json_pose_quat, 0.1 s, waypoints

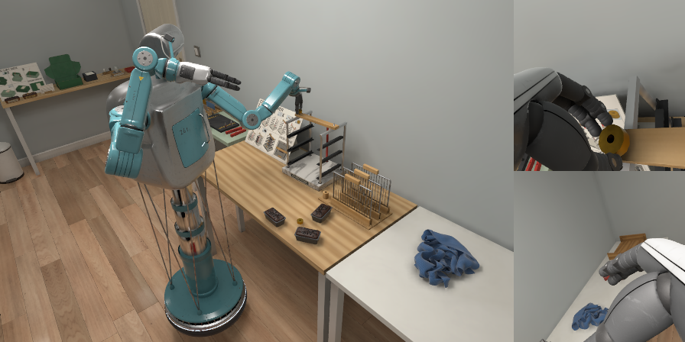R 418 -197 1549, 35 80 -49, 92 -39 1, 96, tips 15 -12 123, 21 106 124, 4 106 125. L 376 610 1128, 2 0 -100, 19 -98 1, 28, tips 12 -24 124, 24 -68 125, 6 -67 125. Base. Camera 952 -1103 1871, -38 76 -52, 91 40 -8
{"right": {"position": [0.418, -0.197, 1.549], "rotation": [0.274, -0.719, -0.479, -0.423], "gripper": 0.096, "thumb": [0.015, -0.012, 0.123], "index": [0.021, 0.106, 0.124], "middle": [0.004, 0.106, 0.125]}, "left": {"position": [0.376, 0.610, 1.128], "rotation": [0.002, 0.995, 0.095, 0.008], "gripper": 0.028, "thumb": [0.012, -0.024, 0.124], "index": [0.024, -0.068, 0.125], "middle": [0.006, -0.067, 0.125]}, "base": [0.000, 0.000, 0.000]}

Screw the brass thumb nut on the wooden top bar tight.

{"right": {"position": [0.419, -0.196, 1.549], "rotation": [0.273, -0.719, -0.478, -0.425]}, "left": {"position": [0.378, 0.611, 1.130], "rotation": [-0.001, 0.990, 0.144, 0.005], "gripper": 0.008, "thumb": [0.016, -0.035, 0.122], "index": [0.023, -0.065, 0.124], "middle": [0.006, -0.064, 0.124]}}
